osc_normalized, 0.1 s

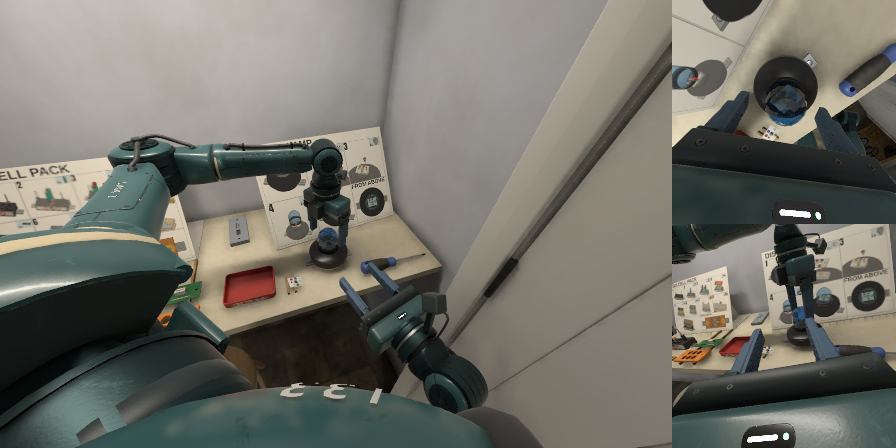R 344 154 140, 41 91 0, 91 -41 0, 56. L 453 307 95, -1 0 -100, -12 -99 0, 90. Base. Head 33 40. Camera 100 47 494, 64 42 -64, 55 -83 0

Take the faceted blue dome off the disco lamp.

[0.000, 0.000, 0.000, 0.000, 0.000, 0.000, -0.03, 0.002, 0.000, -0.040, 0.004, 0.002, -0.113, -0.64, 0.000, 0.000, 0.000, 0.000, 0.000]
